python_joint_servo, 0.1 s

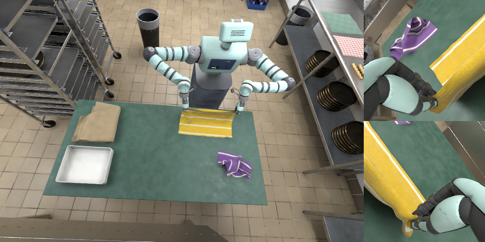R joints 94 98 -84 135 89 -69 83, 444 -274 132, -11 0 -99, 99 8 -11, 0, tips 12 32 105, 18 43 106, 4 41 106. L joints 91 58 -68 127 96 -106 120, 463 94 139, -11 0 -99, -99 5 11, 0, tips 13 -32 105, 18 -43 106, 5 -42 105. Torso joints 183. Base. Camera 1022 -376 1147, -43 7 -90, 2 100 7
right.servo_j([1.647, 1.705, -1.469, 2.360, 1.548, -1.209, 1.444])
right.gripper.move(0.000)
right.move_thumb(0.012, 0.032, 0.105)
right.move_index(0.018, 0.043, 0.106)
right.move_middle(0.004, 0.041, 0.106)
left.servo_j([1.597, 1.010, -1.189, 2.214, 1.683, -1.850, 2.098])
left.gripper.move(0.000)
left.move_thumb(0.013, -0.032, 0.105)
left.move_index(0.018, -0.043, 0.106)
left.move_middle(0.005, -0.042, 0.105)
torso.move(0.183)
base.move(0.000, 0.000, 0.000)

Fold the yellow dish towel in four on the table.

right.servo_j([1.632, 1.708, -1.477, 2.384, 1.529, -1.215, 1.475])
right.move_thumb(0.015, 0.056, 0.096)
right.move_index(0.016, 0.027, 0.098)
right.move_middle(0.004, 0.034, 0.102)
left.servo_j([1.588, 1.006, -1.204, 2.235, 1.677, -1.853, 2.122])
left.move_thumb(0.015, -0.053, 0.096)
left.move_index(0.016, -0.028, 0.099)
left.move_middle(0.004, -0.036, 0.102)
